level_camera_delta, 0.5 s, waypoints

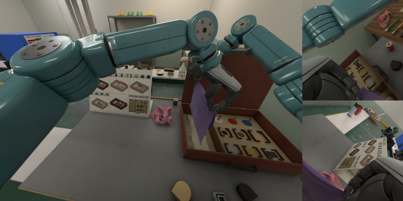R 228 212 443, 0 100 0, -98 0 18, 0, tips 16 45 122, 21 57 125, 4 61 124. L 198 213 243, 0 100 1, -99 0 16, 0, tips 16 -43 122, 20 -57 125, 4 -57 125. Base. Head 0 37. Camera 489, 0 60 80, 100 0 0

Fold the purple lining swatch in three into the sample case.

R510520498500500500500t501506498i499492497m500500500 L510520499500500500500t500493497i500508497m500503499 E500500
